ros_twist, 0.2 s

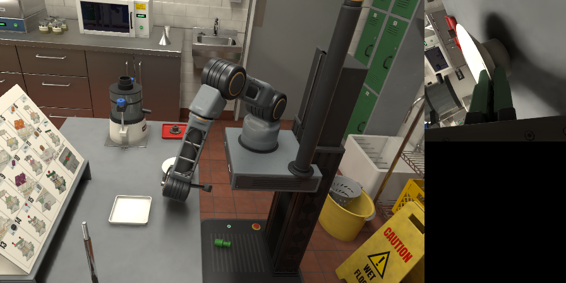R 364 148 857, -1 -87 -49, -1 49 -87, 3. Base. Camera 356 991 1555, -10 -84 -54, -99 6 9

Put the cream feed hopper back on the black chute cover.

twist: {linear: {x: 0.004, y: -0.002, z: 0.060}, angular: {x: 0.00, y: 0.00, z: 0.00}}
gripper: {position: 0.000}
cmd_vel: {linear: {x: 0.000, y: 0.000}, angular: {z: 0.00}}
